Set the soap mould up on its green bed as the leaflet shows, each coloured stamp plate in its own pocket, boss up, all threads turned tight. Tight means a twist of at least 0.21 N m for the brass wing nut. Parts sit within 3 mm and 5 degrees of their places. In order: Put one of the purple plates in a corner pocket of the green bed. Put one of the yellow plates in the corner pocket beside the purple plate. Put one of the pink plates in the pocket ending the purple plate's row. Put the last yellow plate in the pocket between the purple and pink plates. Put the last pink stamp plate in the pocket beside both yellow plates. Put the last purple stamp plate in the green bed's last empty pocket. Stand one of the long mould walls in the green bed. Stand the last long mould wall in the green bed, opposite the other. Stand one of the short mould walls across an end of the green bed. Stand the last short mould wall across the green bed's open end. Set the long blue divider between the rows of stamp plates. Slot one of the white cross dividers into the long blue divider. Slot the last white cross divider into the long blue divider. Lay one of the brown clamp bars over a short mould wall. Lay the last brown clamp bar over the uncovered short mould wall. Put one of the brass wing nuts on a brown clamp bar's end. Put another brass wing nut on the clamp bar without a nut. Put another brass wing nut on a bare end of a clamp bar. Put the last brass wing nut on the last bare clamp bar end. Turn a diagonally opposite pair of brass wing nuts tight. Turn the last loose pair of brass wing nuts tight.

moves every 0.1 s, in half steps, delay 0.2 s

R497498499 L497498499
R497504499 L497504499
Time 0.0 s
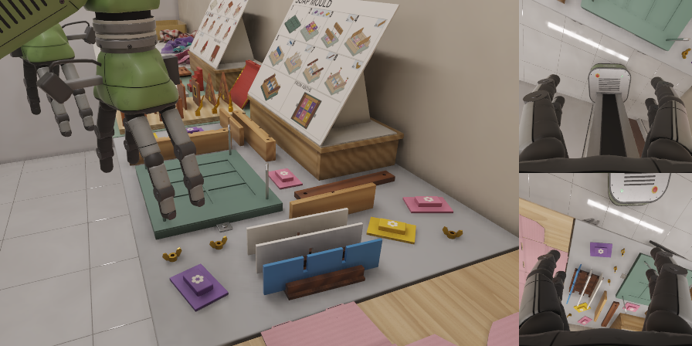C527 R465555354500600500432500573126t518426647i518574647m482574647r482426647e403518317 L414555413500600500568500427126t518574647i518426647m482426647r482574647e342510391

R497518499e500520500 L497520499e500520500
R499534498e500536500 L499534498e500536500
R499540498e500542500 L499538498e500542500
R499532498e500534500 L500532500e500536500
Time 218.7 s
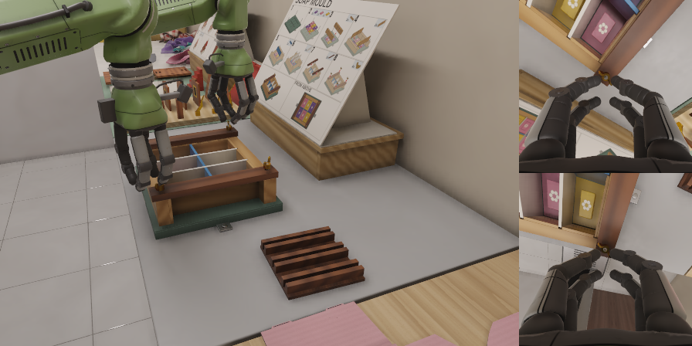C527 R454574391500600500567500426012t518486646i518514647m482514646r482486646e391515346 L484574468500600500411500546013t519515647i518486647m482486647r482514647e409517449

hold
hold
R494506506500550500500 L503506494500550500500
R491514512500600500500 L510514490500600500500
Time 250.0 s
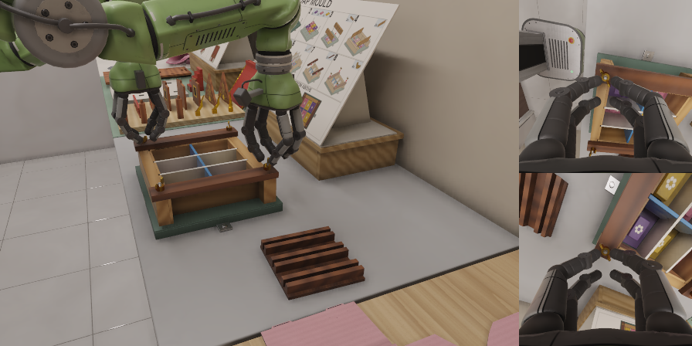C527 R504574416500600500416500554012t519486646i518514647m482514646r482486646e439513375 L440574442500600500581500559011t518515647i518487646m482486647r482514647e365532436

R478484498498380501500t500499501 L506486515500380500500
R481492495500380500500 L501494518500380500500
R481498490500378500500 L496498518500380500500
R483498487500378500500 L493498516500378500500
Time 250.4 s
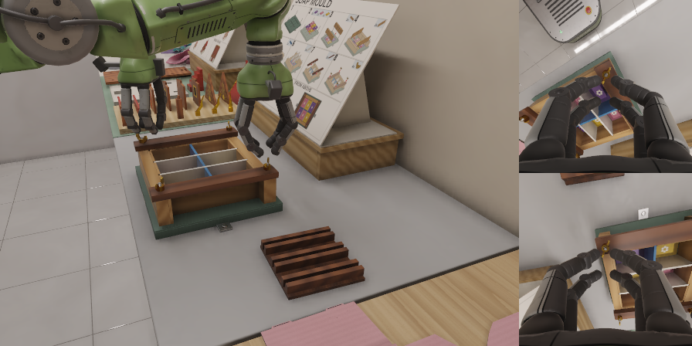C527 R501571417500600500405500468013t519485647i518514647m482514646r482486646e436512375 L441571445500600500505500600013t519515647i518486647m482486647r482514647e368533437

R487498485500378500500 L490498515500378500500
R492498482500378500500 L486498512500380500500
R494500481500378500500 L483500510500380500500
R498500480500378500500 L481500506500380500500
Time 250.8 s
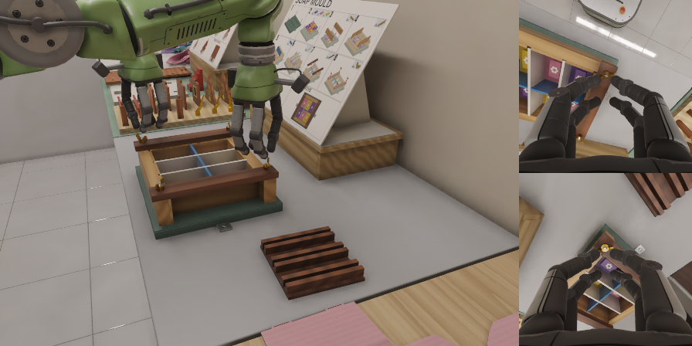C527 R498571414500600500466500406013t519485647i518514647m482514646r482486646e433513372 L440571449500600500425500566013t519515647i518486647m482486647r482514647e369536438

R504506482500378500500 L480506502500378500500
R506516483499378498500 L480518497500378500500
R503524489500432500500 L489524497500432500500
R497524502500528500500 L504522500500528500500
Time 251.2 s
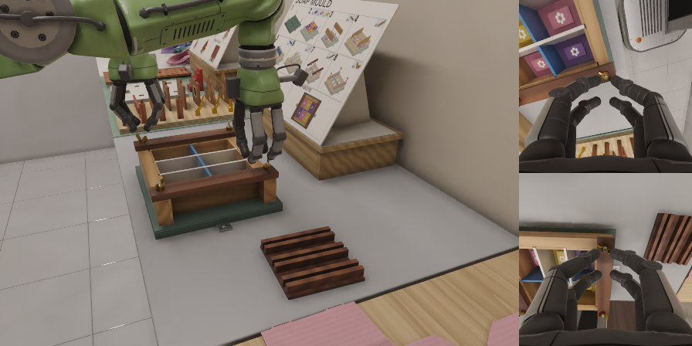C527 R498572411500600501542500409013t519485647i518514647m482514646r482486646e432511370 L437572450500600500400500494013t519515647i518486647m482486647r482514647e366537437

R492516514500596500500 L514516501500596500500
R492506518500620500500 L515508498500620500500
R496498518500622500500 L515500494500622500500
R500498516500622500500 L513500490500622500500
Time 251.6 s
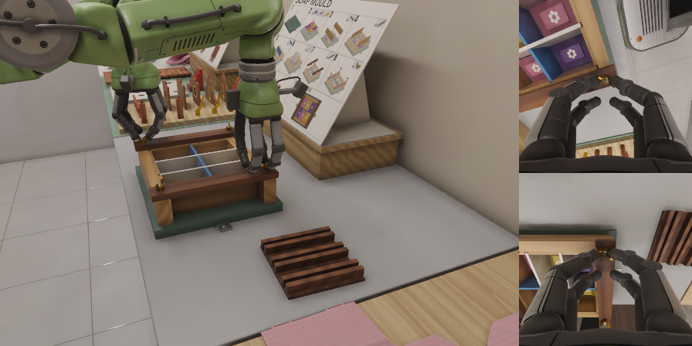C527 R498577411500600500529500404013t518485647i518514647m482514646r482486646e432512370 L438576450500600500400500508013t519515647i518485647m482486647r482514647e365539437

R504498516500622500500t500501499 L511500487500622500500t499500500
R508500514500622500500 L509500483500620500500i500501499
R511500512500622500500 L506498483499620498500t499499500i500502499
R514498508500622500500 L501498481499622498500
